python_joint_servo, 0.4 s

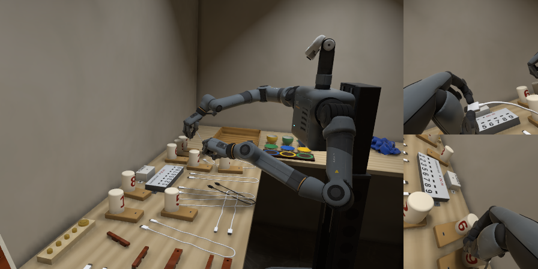R joints 43 81 -50 105 70 -46 13, 629 -344 144, 6 -11 -99, 91 42 0, 0, tips 18 41 123, 24 51 124, 6 55 125, -13 42 57. L joints 2 38 -31 127 5 -26 52, 543 59 177, 45 -58 -68, -76 14 -63, 4, tips 18 -31 107, 25 -58 109, 6 -45 63, -14 -43 56. Torso joints 696. Base. Camera 574 1329 607, 0 -97 -26, -100 0 3
right.servo_j([0.746, 1.422, -0.879, 1.833, 1.225, -0.796, 0.225])
right.gripper.move(0.000)
right.move_thumb(0.018, 0.041, 0.123)
right.move_index(0.024, 0.051, 0.124)
right.move_middle(0.006, 0.055, 0.125)
right.move_ring(-0.013, 0.042, 0.057)
left.servo_j([0.033, 0.668, -0.548, 2.209, 0.080, -0.449, 0.903])
left.gripper.move(0.004)
left.move_thumb(0.018, -0.031, 0.107)
left.move_index(0.025, -0.058, 0.109)
left.move_middle(0.006, -0.045, 0.063)
left.move_ring(-0.014, -0.043, 0.056)
torso.move(0.696)
base.move(0.000, 0.000, 0.000)

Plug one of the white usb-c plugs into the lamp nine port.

right.servo_j([0.760, 1.327, -0.982, 1.709, 1.045, -0.855, 0.177])
right.move_thumb(0.021, 0.072, 0.108)
right.move_index(0.023, 0.036, 0.117)
right.move_middle(0.006, 0.038, 0.116)
right.move_ring(-0.013, 0.041, 0.057)
left.servo_j([-0.206, 0.355, -0.458, 2.205, -0.137, -0.291, 0.903])
left.gripper.move(0.000)
left.move_thumb(0.020, -0.040, 0.105)
left.move_index(0.024, -0.048, 0.102)
left.move_ring(-0.013, -0.043, 0.056)
